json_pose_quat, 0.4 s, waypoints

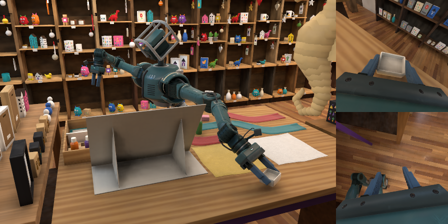R 382 -294 140, 25 7 -97, 26 -97 0, 55. L 104 976 44, -28 81 -52, 95 33 0, 64. Base. Camera 791 1513 560, -45 -83 -33, -88 47 -1
{"right": {"position": [0.382, -0.294, 0.140], "rotation": [0.018, -0.983, -0.130, -0.129], "gripper": 0.055}, "left": {"position": [0.104, 0.976, 0.044], "rotation": [0.401, -0.506, -0.709, -0.284], "gripper": 0.064}, "base": [0.000, 0.000, 0.000]}

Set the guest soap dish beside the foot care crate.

{"left": {"position": [0.094, 0.854, 0.128], "rotation": [0.337, -0.637, -0.593, -0.360], "gripper": 0.059}}
